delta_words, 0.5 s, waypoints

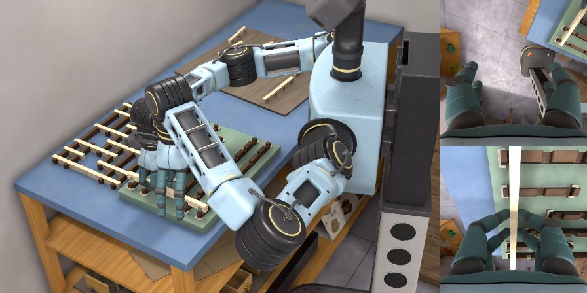R -214 1047 1239, 0 100 0, 56 0 83, 6, tips 18 -11 131, 19 12 131, -19 11 131, -19 -12 131. L -125 826 961, 0 100 0, 24 0 97, 112, tips 19 65 131, 19 -65 131, -19 -65 131, -19 65 131. Base. Camera 1911, -3 60 80, 100 6 0

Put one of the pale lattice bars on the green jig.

R down 10 ccw 1 close 6t500522487i500465476m500467478r500533477 L right 0 tipaway 0i500500500m500500500r500500500 B500500500
